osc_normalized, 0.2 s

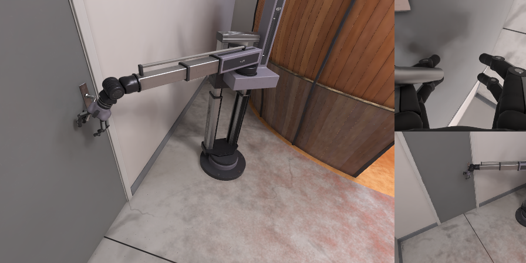R 399 -988 912, -9 -57 -81, 35 75 -57, 61, tips 18 -39 147, 18 38 147, -18 38 147, -18 -38 147. Camera 1215 -746 1484, -74 27 -62, 29 96 7

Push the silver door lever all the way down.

[-0.005, 0.009, -0.008, 0.016, -0.001, -0.008, 0.26, 0.000, 0.000, 0.000, 0.000, 0.000, 0.000, 0.000, 0.000, 0.000, 0.000, 0.000, 0.000]
